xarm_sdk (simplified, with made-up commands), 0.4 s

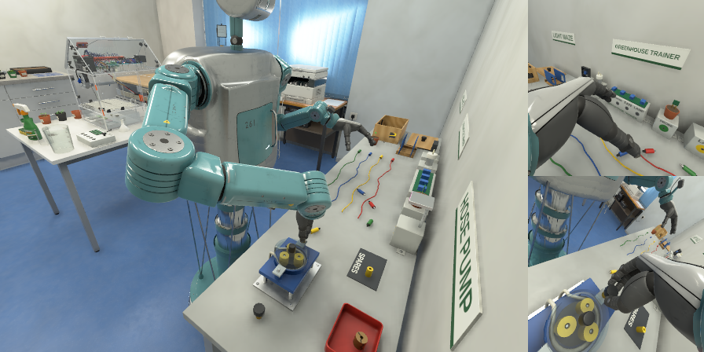R 396 -163 112, 1 -1 -100, -23 97 -1, 19, tips 14 30 124, 24 64 126, 6 64 125. L 395 343 202, 66 -40 -63, -59 -80 -11, 96, tips 15 12 123, 21 -106 124, 4 -106 125. Base. Camera 572 -658 575, -46 74 -49, 83 55 4
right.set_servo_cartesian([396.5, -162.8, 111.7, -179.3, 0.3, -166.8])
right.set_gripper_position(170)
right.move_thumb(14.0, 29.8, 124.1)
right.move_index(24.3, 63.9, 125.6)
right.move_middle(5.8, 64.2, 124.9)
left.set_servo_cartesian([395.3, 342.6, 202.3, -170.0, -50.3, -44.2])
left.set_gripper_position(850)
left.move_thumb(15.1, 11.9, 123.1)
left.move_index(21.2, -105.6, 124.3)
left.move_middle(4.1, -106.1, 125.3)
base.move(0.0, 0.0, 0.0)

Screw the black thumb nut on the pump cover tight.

right.set_servo_cartesian([395.6, -163.1, 110.6, -179.7, 0.4, -204.1])
right.set_gripper_position(42)
right.move_thumb(16.4, 45.0, 120.0)
right.move_index(23.0, 54.5, 122.8)
right.move_middle(5.6, 57.2, 122.2)
left.set_servo_cartesian([395.6, 342.6, 202.3, -170.0, -50.3, -44.1])
base.move(-0.1, 0.0, 0.0)
